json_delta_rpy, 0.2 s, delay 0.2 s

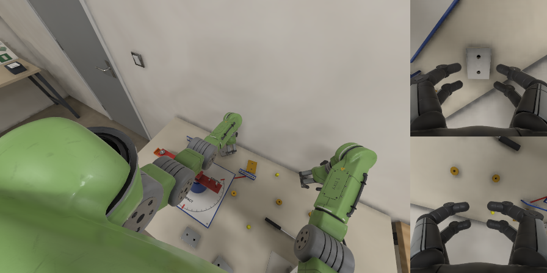R 545 -249 194, 0 0 -100, -32 95 1, 28, tips 18 -22 130, 18 22 130, -18 22 130, -18 -22 130. L 628 186 53, 0 -1 -100, 69 72 -1, 59, tips 18 38 138, 18 -38 138, -18 -38 138, -18 37 138. Base. Camera 100 38 866, 52 31 -79, 51 -86 0

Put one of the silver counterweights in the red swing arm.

{"right": {"grip": 0.23}, "left": {"position": {"x": -2.3, "y": 2.1, "z": -13.7}, "rotation": {"roll": 0.4, "pitch": 0.3, "yaw": 0.7}}}
